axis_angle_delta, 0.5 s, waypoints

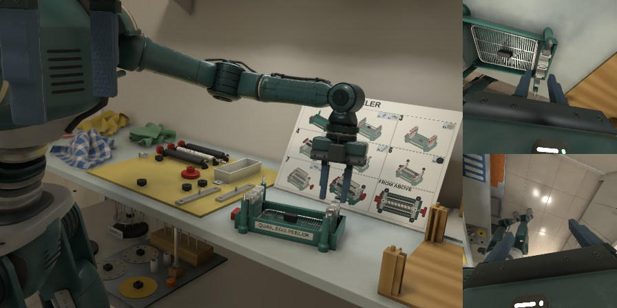R 303 -373 1243, 0 0 -100, 0 -100 0, 110. L 568 227 950, -4 -16 -99, 97 -25 0, 33. Base. Camera 481 -707 1304, -14 95 -28, 99 16 4

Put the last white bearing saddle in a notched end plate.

right position: 0.0 0.0 0.0
left position: -8.5 6.4 2.9; rotation: 0.41 -0.03 -0.91 3.0
base: 0.0 0.0 0.0
